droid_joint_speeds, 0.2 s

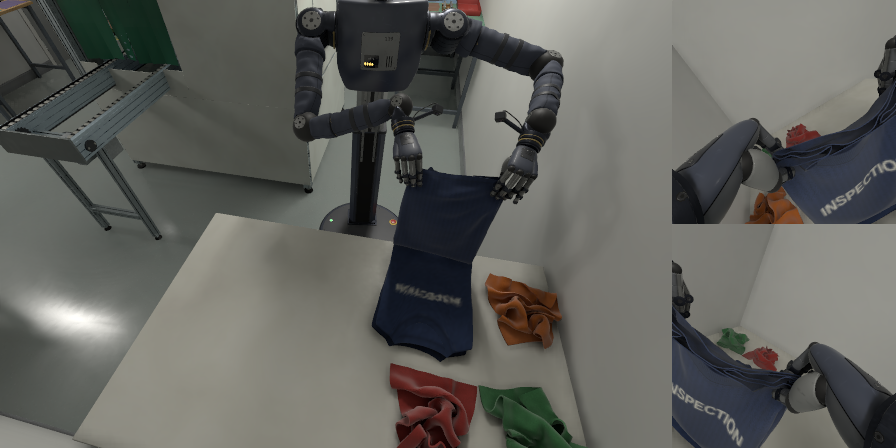R joints 51 4 -66 102 -4 -86 76, 563 105 1159, 38 22 -90, 92 -5 38, 2, tips 17 36 125, 21 54 127, 4 52 126, -12 45 121, -28 49 109. L joints 51 72 -58 99 90 -26 2, 600 316 1158, 28 -34 -90, -88 27 -38, 2, tips 14 -34 125, 21 -50 126, 6 -51 126, -12 -47 121, -28 -88 109. Torso joints 882. Base. Camera 1266 -86 1767, -66 -4 -75, -5 100 -1

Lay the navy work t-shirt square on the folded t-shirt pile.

[-0.02, 0.04, 0.04, -0.10, 0.12, 0.18, -0.06, 1.00, 0.000, 0.000, 0.000, 0.000, 0.000, 0.000, 0.000, 0.000, 0.000, 0.000, 0.000, 0.000, 0.000, 0.000, 0.000, 0.01, -0.07, -0.04, -0.04, -0.23, -0.05, 0.24, 1.00, 0.000, 0.000, 0.000, 0.000, 0.000, 0.000, 0.000, 0.000, 0.000, 0.000, 0.000, 0.000, 0.000, 0.000, 0.000, 0.000, 0.000, 0.000, 0.00]
